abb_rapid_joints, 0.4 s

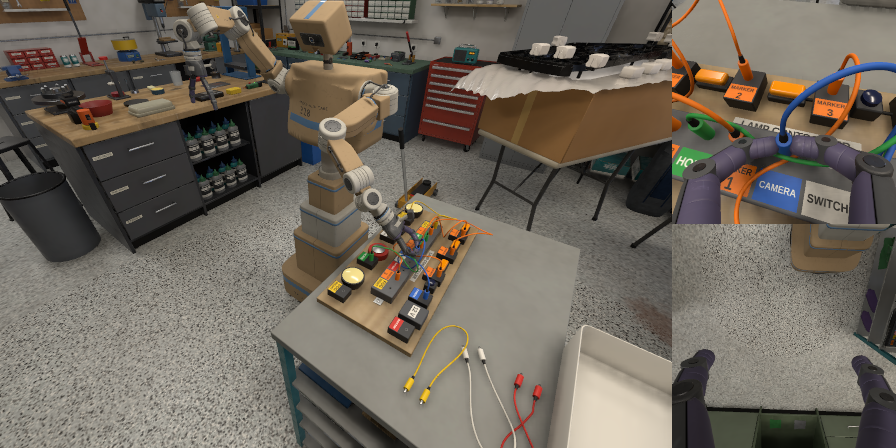R joints 147 10 -146 66 -85 64 31, 431 -291 1223, 2 0 -100, 0 100 0, 126, tips 0 -74 146, 0 74 147. L joints 81 -12 108 82 29 22 32, 349 625 898, -23 72 -65, 96 30 -1, 7, tips 0 13 131, 0 -11 132. Torso joints 527. Base. Camera 1089 846 1551, -64 -48 -60, -60 80 0
T_ROB_R: MoveAbsJ [147.3,9.7,-145.7,66.5,-84.6,63.9,31.2], vmax, fine, tool0;
T_ROB_R: g_MoveTo 126.1;
T_ROB_R: Set_thumb [0.0,-74.4,146.1];
T_ROB_R: Set_index [0.0,73.7,146.7];
T_ROB_L: MoveAbsJ [80.7,-12.5,107.7,81.9,28.7,22.4,31.5], vmax, fine, tool0;
T_ROB_L: g_MoveTo 7.5;
T_ROB_L: Set_thumb [0.0,12.6,130.7];
T_ROB_L: Set_index [0.0,-11.5,131.7];
Set_torso [527.0];
Set_base [0.0,0.0,0.0];

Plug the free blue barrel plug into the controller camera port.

T_ROB_R: MoveAbsJ [147.4,9.8,-145.5,66.7,-84.7,63.8,31.3], vmax, fine, tool0;
T_ROB_R: Set_index [0.0,73.6,146.7];
T_ROB_L: MoveAbsJ [81.0,-12.7,107.4,82.5,29.0,22.3,31.2], vmax, fine, tool0;
T_ROB_L: g_MoveTo 0.0;
T_ROB_L: Set_thumb [0.0,-4.3,118.8];
T_ROB_L: Set_index [0.0,14.6,112.8];
Set_base [-0.1,-0.1,0.0];
